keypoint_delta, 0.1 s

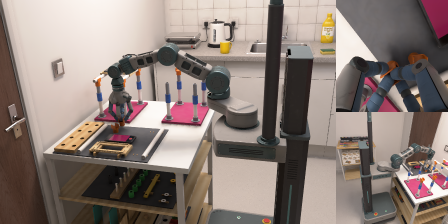R -287 712 1694, 0 100 0, -100 0 7, 23, tips 0 -21 157, 10 0 151, 0 21 157, -8 0 151. Base. Camera 1578, -2 38 93, 100 6 0

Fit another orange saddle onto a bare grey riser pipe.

R532466502486500501516500498t500509496i500500500m500484492r501500499 B500500500
